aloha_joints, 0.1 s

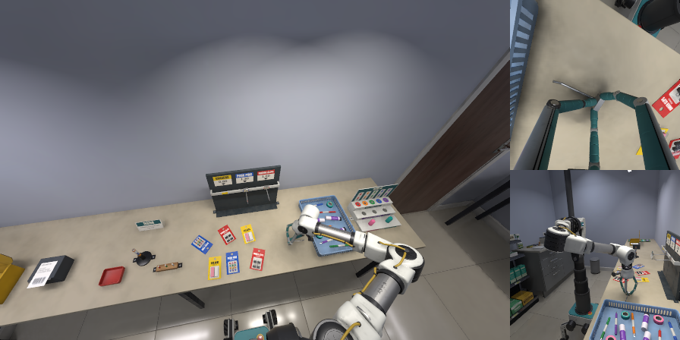R joints 81 69 -102 117 84 -64 -35, 486 -296 21, 2 20 -98, 12 97 20, 13, tips 0 -2 197, 18 8 200, -16 7 200. Torso joints 411. Base. Camera 66 -23 1097, 69 -10 -72, -15 -99 0
[1.416, 1.200, -1.777, 2.049, 1.458, -1.111, -0.604, 0.08, 0.000, -0.002, 0.197, 0.018, 0.008, 0.200, -0.016, 0.007, 0.200, 0.411, 0.000, 0.000, 0.000]

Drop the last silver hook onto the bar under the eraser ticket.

[1.416, 1.200, -1.778, 2.049, 1.458, -1.111, -0.603, 0.00, 0.000, 0.005, 0.195, 0.004, 0.003, 0.196, -0.003, 0.003, 0.196, 0.411, 0.000, 0.000, 0.000]
